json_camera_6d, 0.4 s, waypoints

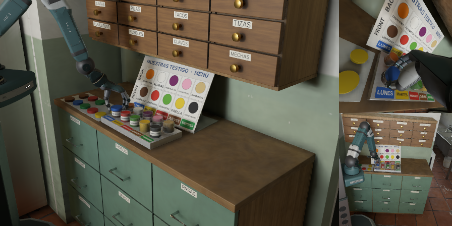R -233 -25 1595, 3 92 38, 95 -15 28, 43, tips 15 17 124, 21 75 125, 4 75 124. Base. Camera 1500, 0 -92 -38
{"arm": {"position": [-0.233, -0.025, 1.595], "rotation": [-0.319, -0.356, 0.878, 0.947, -0.146, 0.285], "gripper": 0.043, "thumb": [0.015, 0.017, 0.124], "index": [0.021, 0.075, 0.125], "middle": [0.004, 0.075, 0.124]}, "base": [0.000, 0.000, 0.000]}

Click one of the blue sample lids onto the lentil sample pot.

{"arm": {"position": [-0.234, -0.025, 1.595], "rotation": [-0.318, -0.354, 0.879, 0.948, -0.137, 0.287], "gripper": 0.045, "thumb": [0.015, 0.015, 0.124], "index": [0.021, 0.077, 0.125], "middle": [0.004, 0.078, 0.124]}, "base": [0.000, 0.000, 0.000]}
